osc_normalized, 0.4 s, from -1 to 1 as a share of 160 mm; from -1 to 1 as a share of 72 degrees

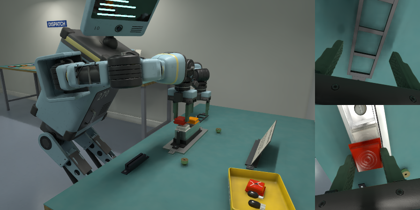R 501 -96 123, 0 -2 -100, 96 -28 0, 42. L 537 253 44, 0 0 -100, 97 -24 0, 77. Base. Camera 668 -997 442, -28 92 -28, 96 29 0

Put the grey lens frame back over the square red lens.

[0.110, 0.354, -0.042, -0.002, 0.001, 0.017, 0.30, 0.000, 0.000, 0.000, 0.000, 0.000, 0.000, -0.41, 0.000, 0.000, 0.000]
